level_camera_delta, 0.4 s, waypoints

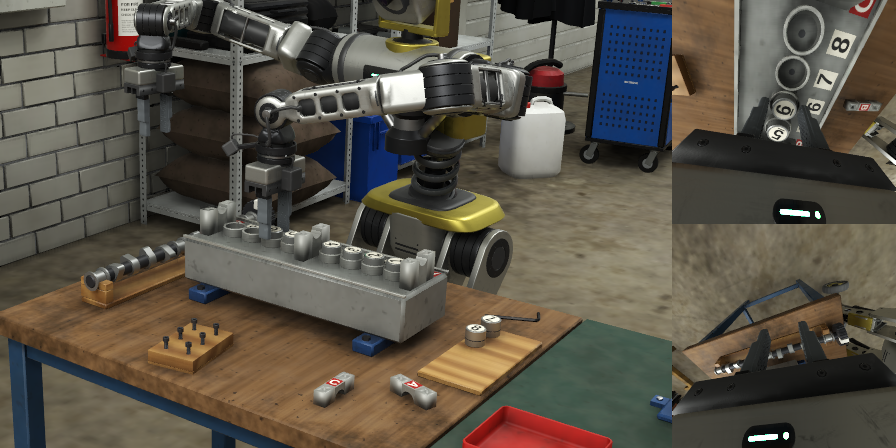R -334 511 2101, 0 100 0, 66 0 75, 40. L -84 607 1802, 0 100 0, 56 0 83, 42. Base. Camera 738, 1 31 95, 100 -4 0

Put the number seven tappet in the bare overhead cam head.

R500500500 L506477497500499500500 B500500500
